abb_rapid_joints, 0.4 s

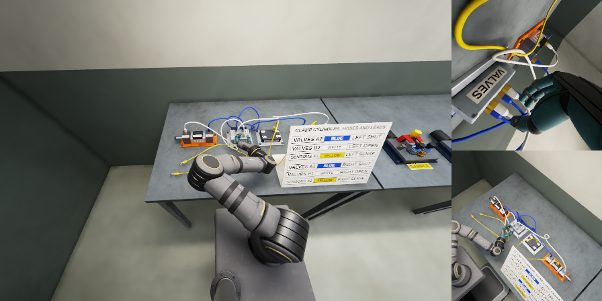R joints -58 76 -61 132 -2 -94 -26, 532 29 944, 97 -19 -16, 19 98 1, 24, tips 13 21 104, 20 58 105, 5 58 105. Torso joints 580. Base. Camera 13 155 1543, 59 -3 -81, -6 -100 0
MoveAbsJ [-57.8,75.7,-60.8,131.9,-1.7,-94.3,-26.1], vmax, fine, tool0;
g_MoveTo 24.2;
Set_thumb [12.6,21.0,104.3];
Set_index [19.8,57.6,105.1];
Set_middle [5.1,58.0,105.3];
Set_torso [580.4];
Set_base [0.0,0.0,0.0];

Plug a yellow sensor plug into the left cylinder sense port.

MoveAbsJ [-62.7,62.4,-64.7,136.0,-16.8,-87.0,-7.3], vmax, fine, tool0;
Set_thumb [12.8,21.3,104.2];
Set_index [19.6,58.1,105.2];
Set_middle [5.0,58.2,105.4];
Set_base [-0.1,0.0,0.0];
